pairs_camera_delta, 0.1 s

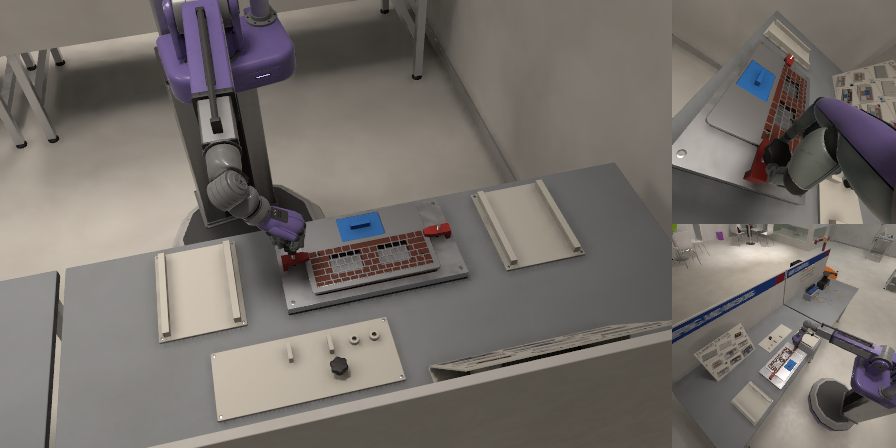R -102 45 1509, 4 65 76, 100 -5 -2, 12, tips 15 23 122, 15 69 123, 7 32 72, -8 29 66, -17 31 58. Base. Camera 1283, -4 -65 -76

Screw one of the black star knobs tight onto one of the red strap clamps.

position x=+2 y=+4 z=+3 grip=-12 thumb thumb_x=+0 thumb_y=+5 thumb_z=-1 index index_x=+1 index_y=-6 index_z=-1 middle middle_x=+0 middle_y=+1 middle_z=+4 ring ring_x=-1 ring_y=+1 ring_z=+2 little little_x=+0 little_y=+0 little_z=+3 | base forward=+0 left=+0 turn_left=+0.0
